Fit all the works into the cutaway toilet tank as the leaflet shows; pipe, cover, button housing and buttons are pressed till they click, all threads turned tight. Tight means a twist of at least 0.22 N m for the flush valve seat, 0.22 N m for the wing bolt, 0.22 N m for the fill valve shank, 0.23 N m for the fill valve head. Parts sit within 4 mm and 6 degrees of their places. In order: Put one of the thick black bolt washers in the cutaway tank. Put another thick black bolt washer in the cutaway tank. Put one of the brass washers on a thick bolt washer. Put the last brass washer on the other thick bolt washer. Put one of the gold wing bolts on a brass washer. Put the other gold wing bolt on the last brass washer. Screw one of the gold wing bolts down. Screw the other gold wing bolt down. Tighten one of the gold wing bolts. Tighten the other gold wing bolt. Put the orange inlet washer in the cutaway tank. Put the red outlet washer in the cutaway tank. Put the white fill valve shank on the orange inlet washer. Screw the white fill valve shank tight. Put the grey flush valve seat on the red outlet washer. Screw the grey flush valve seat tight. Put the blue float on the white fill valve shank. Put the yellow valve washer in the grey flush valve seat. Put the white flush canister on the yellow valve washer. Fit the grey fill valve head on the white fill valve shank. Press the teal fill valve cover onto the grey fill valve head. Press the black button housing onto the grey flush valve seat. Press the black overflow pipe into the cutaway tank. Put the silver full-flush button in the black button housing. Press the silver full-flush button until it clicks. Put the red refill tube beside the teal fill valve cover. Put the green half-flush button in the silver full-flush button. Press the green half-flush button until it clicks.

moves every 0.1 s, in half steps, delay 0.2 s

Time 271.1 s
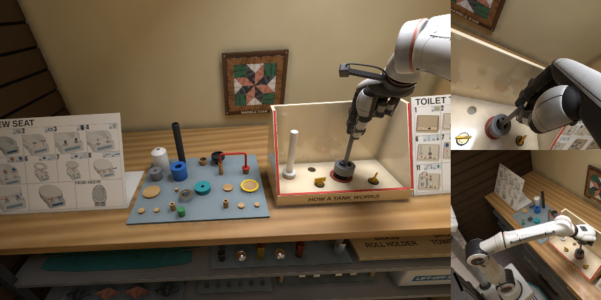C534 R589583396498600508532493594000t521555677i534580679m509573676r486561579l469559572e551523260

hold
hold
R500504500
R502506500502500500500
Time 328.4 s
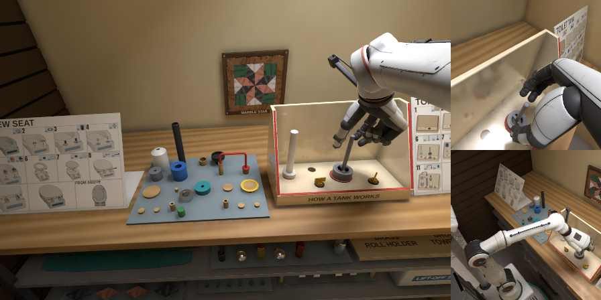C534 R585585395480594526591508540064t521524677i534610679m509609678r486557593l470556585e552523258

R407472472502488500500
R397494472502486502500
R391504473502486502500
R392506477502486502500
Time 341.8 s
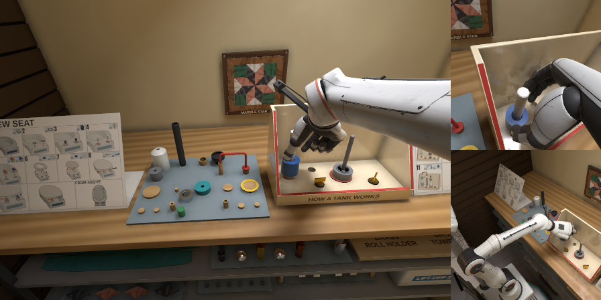C534 R548594394473592527574502567062t521525677i534608679m509608678r486557594l469556585e558525248

R470468454488536499500
R459480459488536499500
R449492466486534499500
R443500471486534499500
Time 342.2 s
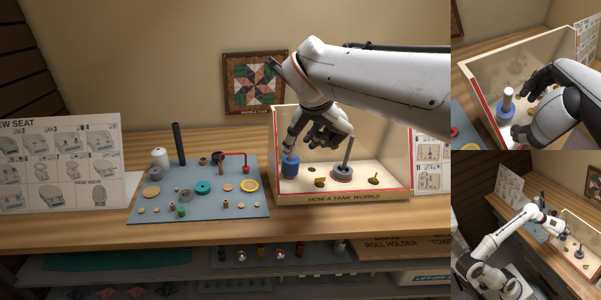C534 R545585384480594528590506544062t521525677i534608679m509608678r486557594l470556585e562525250

R442508479486536499500
R443516487486536499500
R443524495486536499500
R446528498486536501500
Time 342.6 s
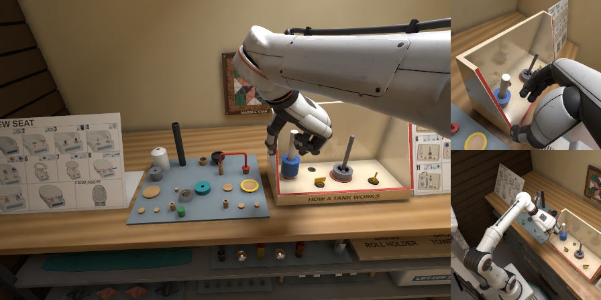C534 R534584378488596524598508517062t521525677i534608679m509608678r486557594l470556585e559523264

R448534506488536501500
R451538512488534501500
R455540516488536501500
R457544520488536501500
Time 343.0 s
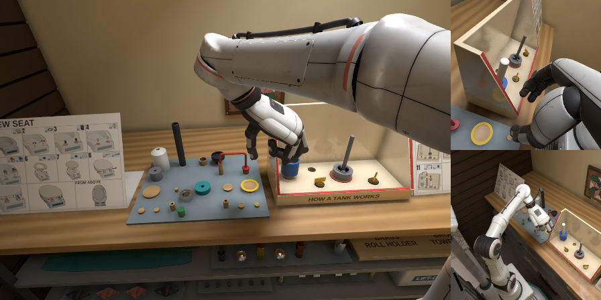C534 R522590378494598519599508489062t521525677i534608679m509608678r486557594l470556585e548523280

R462548523488536501500
R466552527488536499500
R473556532488536499500
R481560536490536501500
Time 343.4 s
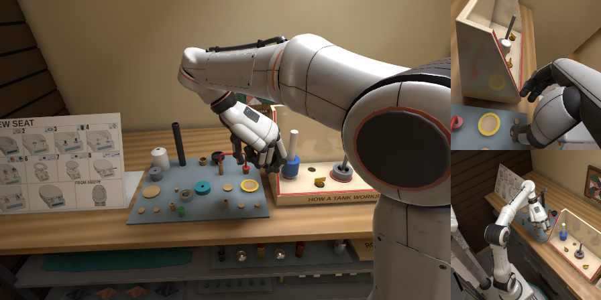C534 R514599381499599511592506462062t521525677i534608679m509608678r486557594l470556585e536529298

R493566539490536501500
R505570540490534501500
R511566533492528503500
R514554523496522502500
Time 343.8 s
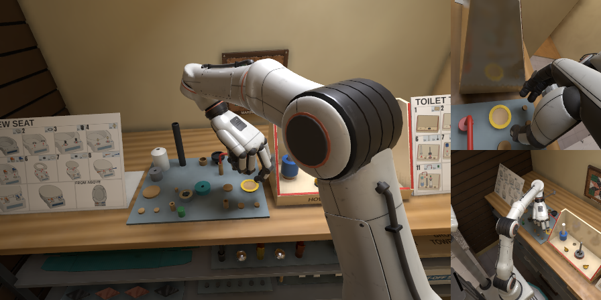C534 R510612389502600503579500438062t521525677i534608679m509608678r486557594l470556585e529539316

R511532511498512500500
hold
hold
hold
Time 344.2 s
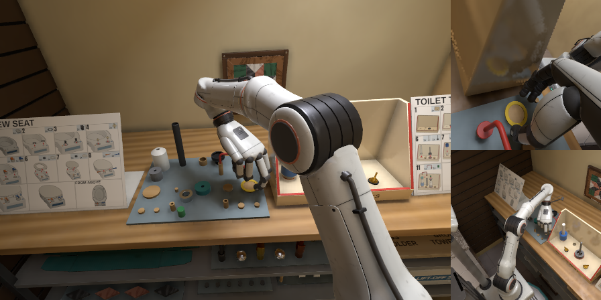C534 R512621393502600499569498428062t521525677i534608679m509608678r486557594l470556585e529543322

R502518498502500502500
R502534498504500504500
R502534498
R502518498
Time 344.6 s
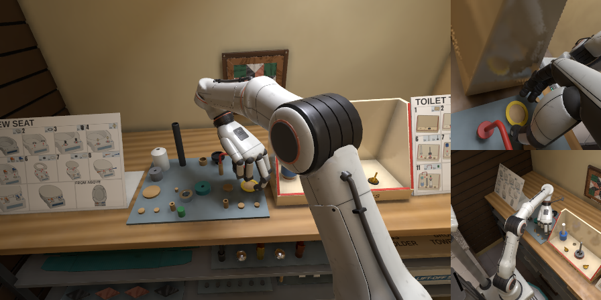C534 R512623393501600500570499428062t521525677i534608679m509608678r486557594l470556585e529543322

hold
hold
Rt500503500i500496500m500497500
Rt500505500i500494500m500495500
Rt500505500i500493500m500494500
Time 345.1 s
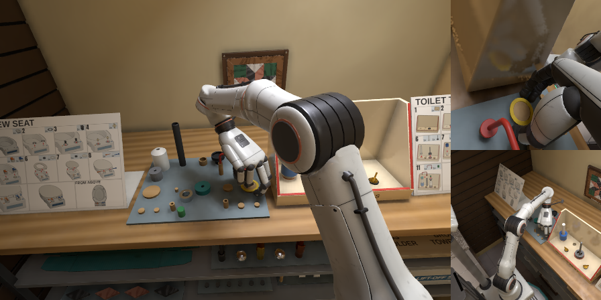C534 R512627393500600501570500428061t521525677i534608678m509608678r486557594l470556585e529543322

Rt500505500i499493500m500494500
Rt500499500i499492500m500499500
Ri499492499
Rt500504499i500496499m500497499
Rt501509499i500497499m500496499r500500496l500500497
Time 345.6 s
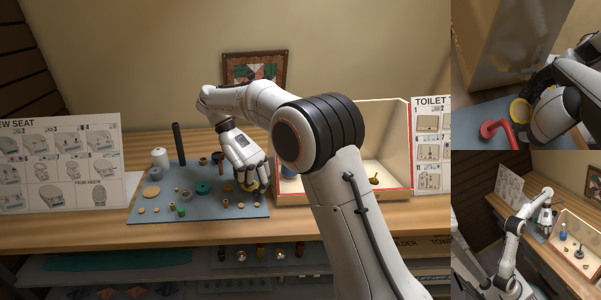C534 R513626393501600501570500428054t521527677i534603679m509603679r486557594l470556585e529543322

Rl501500496
Rt501507499r500500496
Rr500500496l501501496
Rr500500496
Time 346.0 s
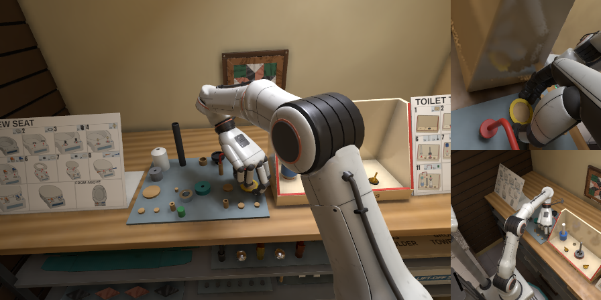C534 R512627393500600501570500428052t521528677i534602679m509602678r486557590l470556582e529543322

hold
R500500500r499501497l500501498
R500484498
R497464492502494500500
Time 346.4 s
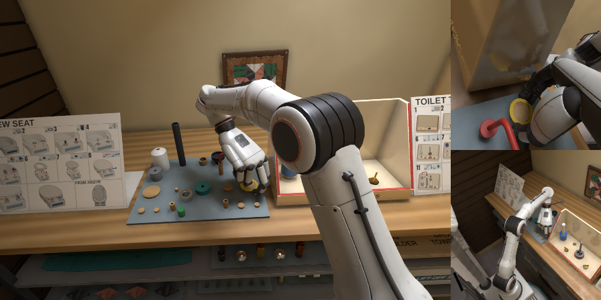C534 R512627393500600501570500428052t521528677i534602679m509602678r486557586l470557578e529543322

R494438480504484500500r500502499l500500499
R493418468504474500500
R499410464504466502500
R509412465504464500500
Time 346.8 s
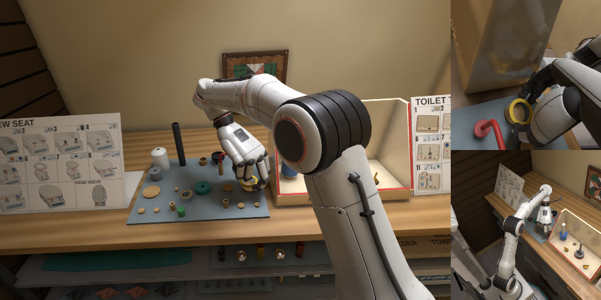C534 R511616390500600503575502434052t521528677i534602679m509602678r486559584l469558576e531537314

R523418468504462500500
R536428477504462500500
R547436484504462500500
R553444492504464500500
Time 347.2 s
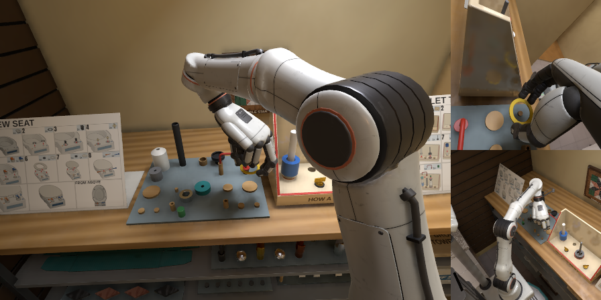C534 R514598384498600506590505458052t521528677i534602679m509602678r486559584l469558576e537529299

R560450495506464500500
R562456499506462500500
R562460501506462500500
R564462503506464500500
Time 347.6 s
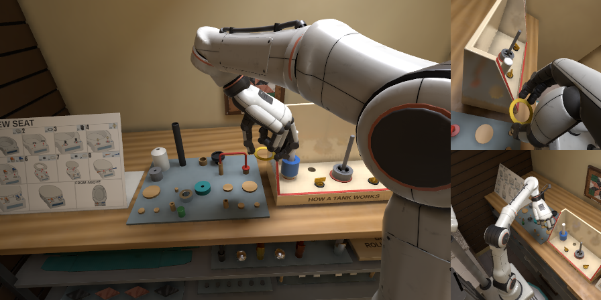C534 R526585382495599509599506485052t521528677i534602679m509602678r486559584l469558576e547524285

R567466505506464498500
R567468509506464500500
R567472511508464499500
R571472510508462499500
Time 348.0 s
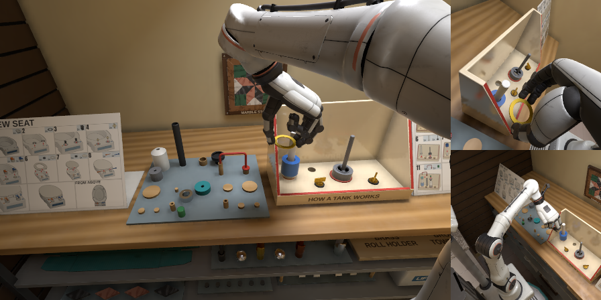C534 R539577383492599510599506514052t521528677i534602679m509602678r486559584l469558576e554522271

R573476512508462499500
R576478516508464499500
R576484518508464501500
R580488521508464501500
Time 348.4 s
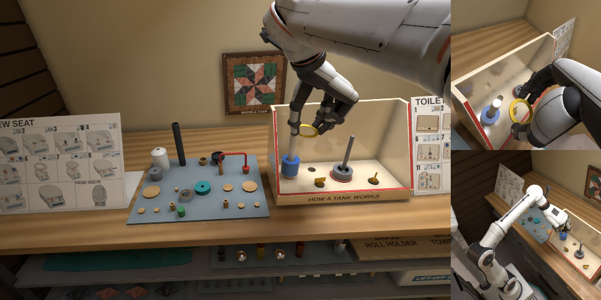C534 R554571386488599512591506541052t521528677i534602679m509602678r486559584l469558576e557523259

R584498525508464499500
R587510529508464499500
R589528529510464499500
R587544527510466499500
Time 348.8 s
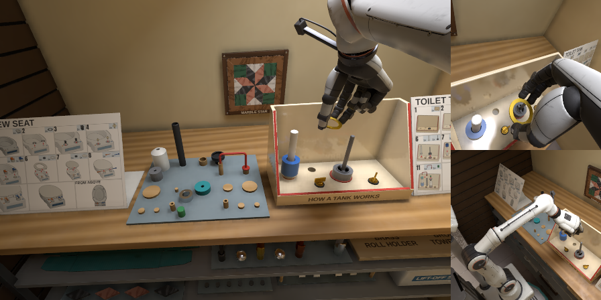C534 R571569390484598511575505566052t521528677i534602679m509602678r486559584l469558576e553523257

R568554520508474499500
R545552512506484500500
R520532504504492500500
R506514501
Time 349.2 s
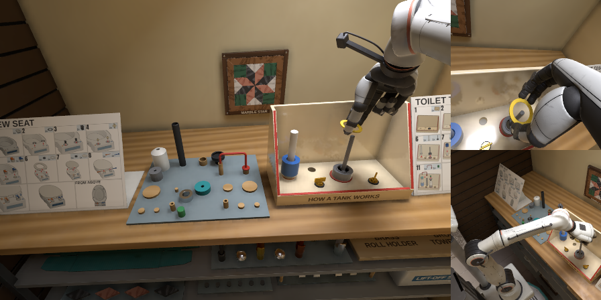C534 R587578395481598511558502582052t521528677i534602679m509602678r486559584l469558576e551523261

R500504500502502500500
hold
R500506500
R500524500
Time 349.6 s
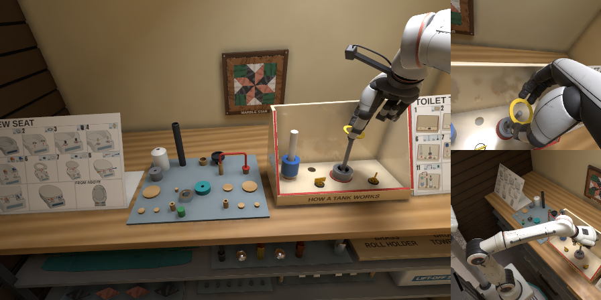C534 R588581396481597512556501583052t521528677i534602679m509602678r486559584l469558576e551523261

R500546500
R500566502
R500578502
R500582500
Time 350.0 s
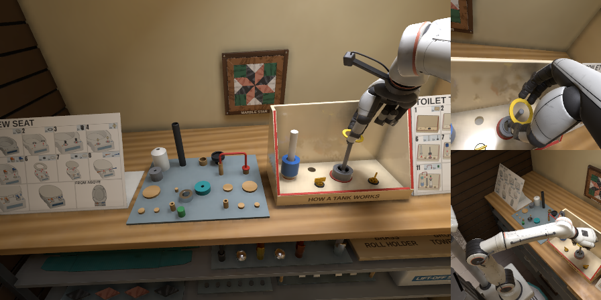C534 R588587396481597512556501583052t521528677i534602679m509602678r486559584l469558576e551523261

R502580498
R502572500
R500562500
R500542498
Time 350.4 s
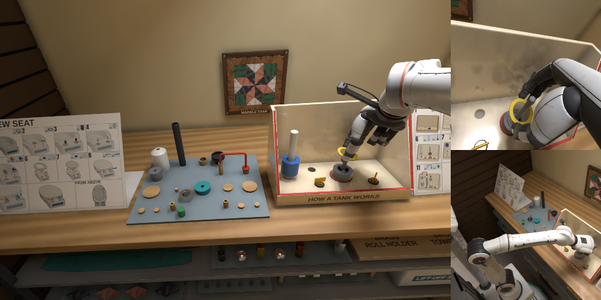C534 R588604396481597511556501583052t521528677i534602679m509602678r486559584l469558576e552523264

R500524498
R500510500
hold
hold
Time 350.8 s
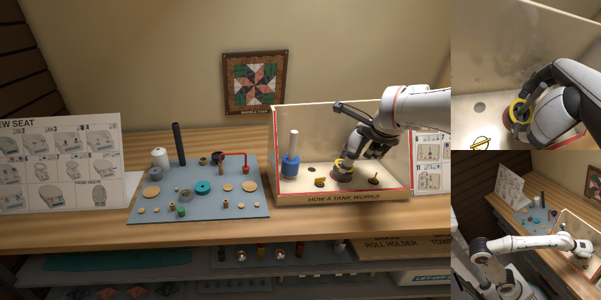C534 R588612396481597512556501583052t521528677i534602679m509602678r486559584l469558576e552522265

hold
R500504500
R500508500
R500510500
R502510500
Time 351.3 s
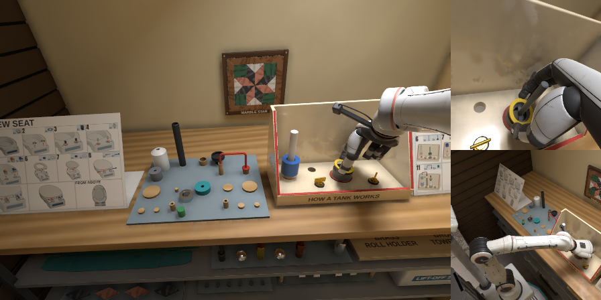C534 R588613396481597512556501583052t521528677i534602679m509602678r486559584l469558576e552522265

R502510498
R500512498
Rt499506499m500497499
R500506500
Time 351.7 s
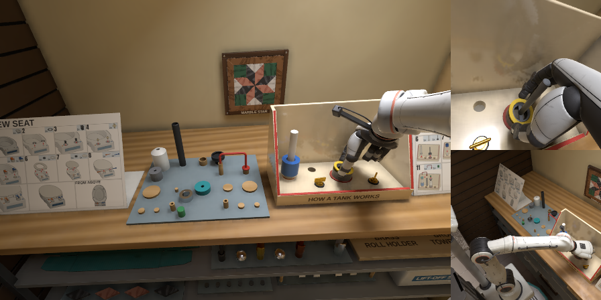C534 R588614396481597512556501583052t521528677i534602679m509602678r486559584l469558576e553522266

hold
hold
hold
Rt501504500i499498500
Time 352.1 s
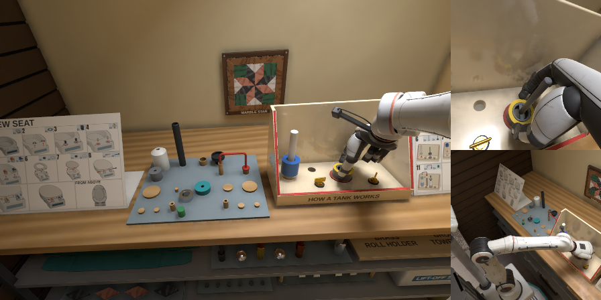C534 R588615396481597512556501583052t520528676i534602678m509602678r486559584l469558576e553522266

Rt500501500i500499500m500499500
Rt500499500i500501500m500501500
Rt500499500i500502500m500502500
Rt500498500i500502500m500502500
Rt500498500i500503500m500503500
Rt500496500i500504500m500504500
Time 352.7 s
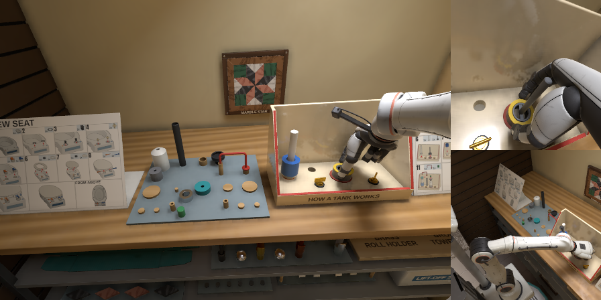C534 R588615396481597512556501583056t520526677i534604679m509604678r486559584l469558576e553522266

Rt500499500i500505500m500504500r500499503l500499502
Rt501500500r500501505l500500504
Ri500501499r499501505l500500504
R500498500r499500504l500500504
R500482500r500500503
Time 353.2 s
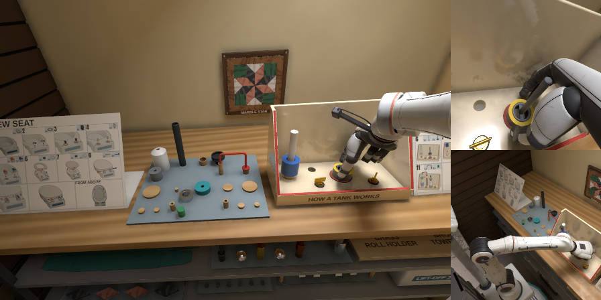C534 R588615396481597512556501583063t521524677i534609679m509608678r486559588l469557579e553522266

R500460500r500499502l501500502
R498442498r500499502l501500502
R494428499t500499500i500501500m500501500l501499501
R482414499r500499502l501499501
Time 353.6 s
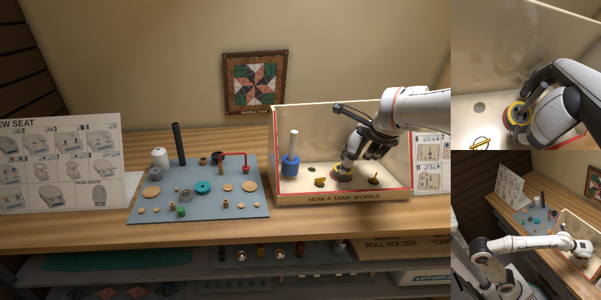C534 R588609396481597512556501583062t521524677i534608678m509608678r486559591l469557583e552523264

R468404501m500501500l501499501
R450404500r500499501
R436412499
R424424498
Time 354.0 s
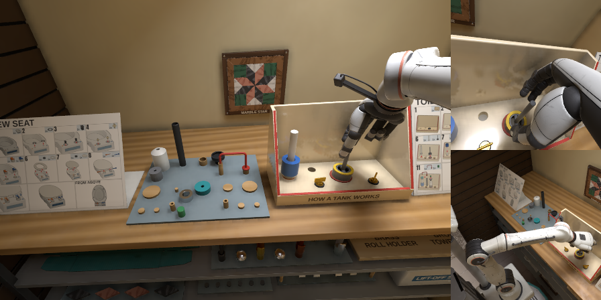C534 R583589396481597512556500583064t521524677i534609678m509609678r486558593l470556584e551523259

R416432499
R408442500498492502500
R402448500500486502500
R400458500500482500500
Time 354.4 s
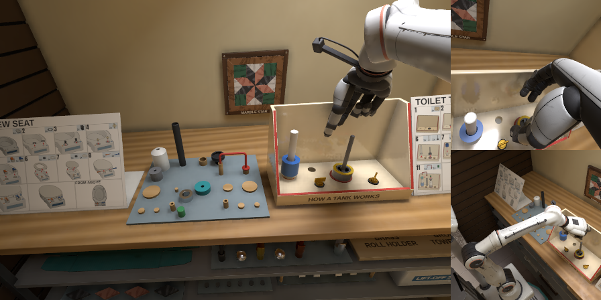C534 R567573396482598512556500583064t521524677i534609678m509609678r486557594l470555584e553524256

R396462501500478500500
R394470505498474502500
R394476507498472502500
R391482511500468502500
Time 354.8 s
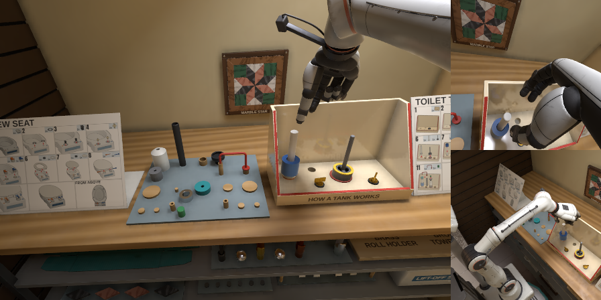C534 R545563396482598510545499589064t521524677i534609678m509609678r486557594l470555584e556523258

R391486513502468502500
R393496521500468502500
R394506527500466500500
R394518533500464502500
